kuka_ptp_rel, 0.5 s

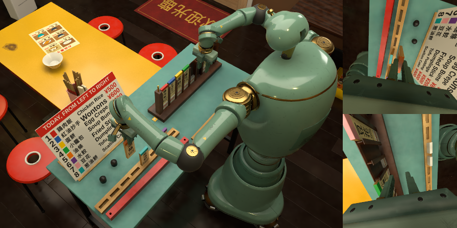R joints 105 -4 -90 85 -120 110 -50, 418 99 1001, 1 0 -100, -97 -24 -1, 31. L joints 86 112 -70 100 136 -119 -46, 268 622 1034, 0 0 -100, 97 25 0, 11. Torso joints 296. Base. Camera -372 894 2119, 47 -36 -80, -60 -80 1

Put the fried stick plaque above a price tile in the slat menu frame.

R: PTP_REL {A1 -7.81, A2 -0.71, A3 -2.36, A4 19.65, A5 -6.88, A6 -2.59, A7 21.65}
L: PTP_REL {A1 -6.62, A2 -6.86, A3 14.19, A4 14.74, A5 9.24, A6 -7.28, A7 27.35}
L: GRIP(0.0)
